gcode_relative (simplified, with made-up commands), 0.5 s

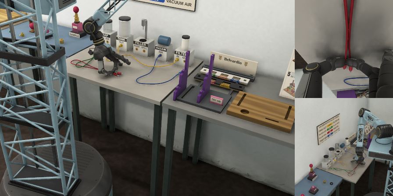R 324 -211 5, 0 -36 -93, 96 -28 10, 0, tips 0 -8 157, 30 117 164, 0 15 159, -30 119 161. Camera -1152 -865 830, 82 25 -52, 31 -95 3

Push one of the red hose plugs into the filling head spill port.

M100 (index) 0.0 -7.7 5.5
M100 (ring) 0.0 -13.1 8.8
